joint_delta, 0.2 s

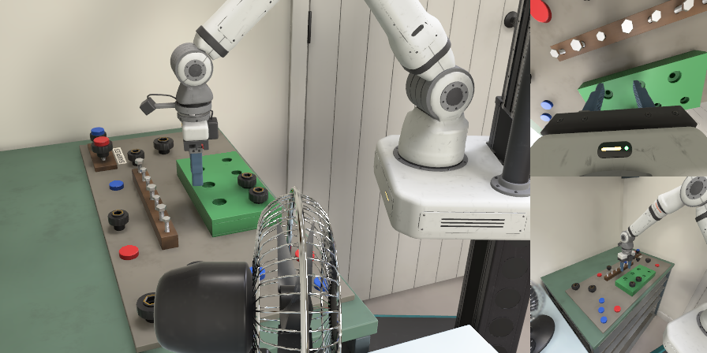R joints -18 32 102 0 46 8, 571 165 104, 0 1 -100, 17 -99 -1, 52. Torso joints 463. Camera 423 1285 658, 1 -89 -45, -100 -1 1

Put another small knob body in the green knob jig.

R493567378497551578500
